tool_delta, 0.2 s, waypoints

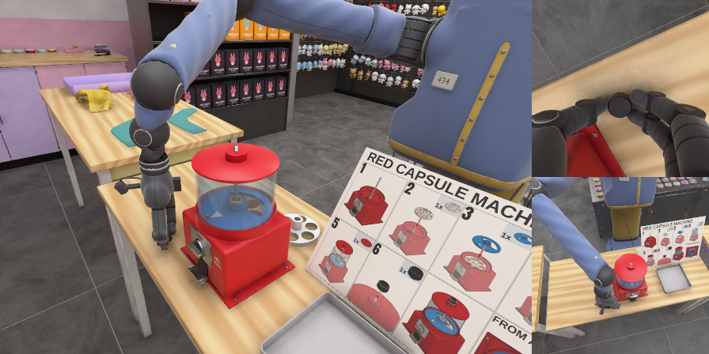R -225 482 574, 0 100 0, -22 0 97, 28, tips 0 -29 176, 15 22 178, -15 21 178. Camera 1243, 2 48 88, 100 -4 0

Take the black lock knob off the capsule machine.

R500500490500500500515t500492500i500512500m500513500
